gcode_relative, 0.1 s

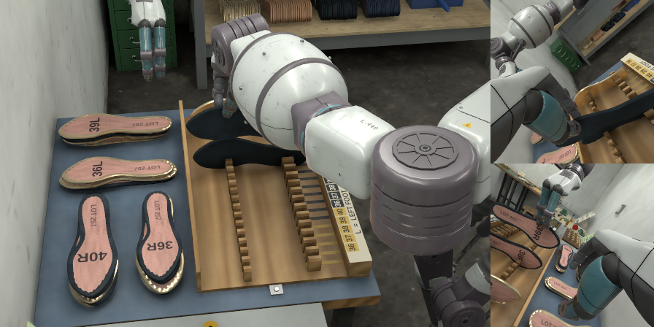R 740 -204 173, 0 34 -94, -1 94 34, 66, tips 21 14 154, 30 101 155, 6 101 155. L 605 -37 187, 15 -8 -99, 0 100 -8, 3, tips 22 -44 153, 31 -66 155, 6 -68 154. Base. Camera 712 1062 993, -10 -75 -66, -99 12 1

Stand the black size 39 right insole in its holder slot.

T1 G91 G1 X0.0 Y0.0 Z0.0 A0.0 B0.0 C0.0 S66.7
T2 G91 G1 X-0.7 Y0.1 Z0.0 A0.0 B0.0 C0.0 S0.0
